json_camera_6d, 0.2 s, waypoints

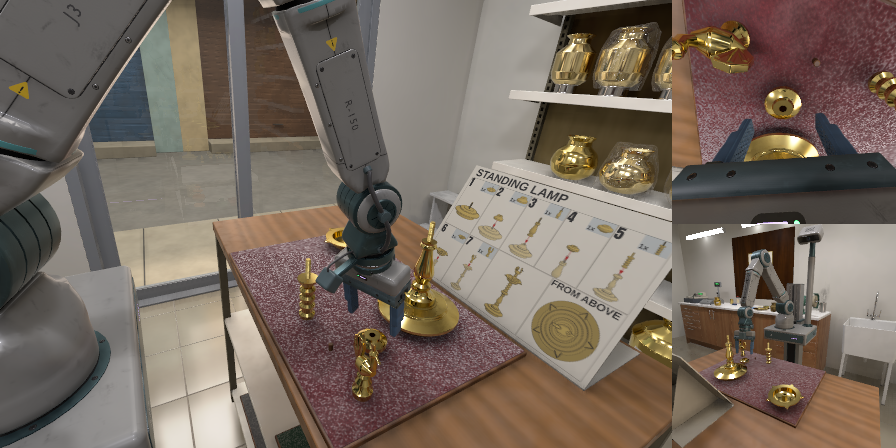R 63 156 570, 9 83 55, -77 -29 57, 75. Camera 447, 6 -92 -40
{"arm": {"position": [0.063, 0.156, 0.570], "rotation": [-0.632, 0.473, -0.614, -0.770, -0.291, 0.568], "gripper": 0.075}}

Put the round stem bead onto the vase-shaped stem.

{"arm": {"position": [0.066, 0.198, 0.593], "rotation": [-0.637, 0.471, -0.611, -0.766, -0.293, 0.572], "gripper": 0.075}}
